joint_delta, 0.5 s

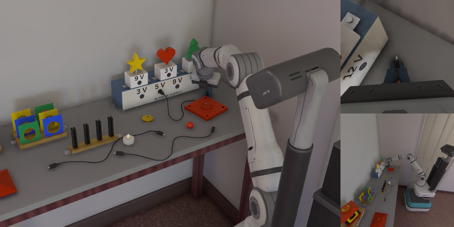R joints 21 38 77 -23 46 53, 693 -316 752, 22 -39 -90, -87 -49 0, 11. Torso joints 216. Camera -496 824 1696, 66 -52 -54, -61 -79 2

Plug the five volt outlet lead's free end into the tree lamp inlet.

R508470490543517403489
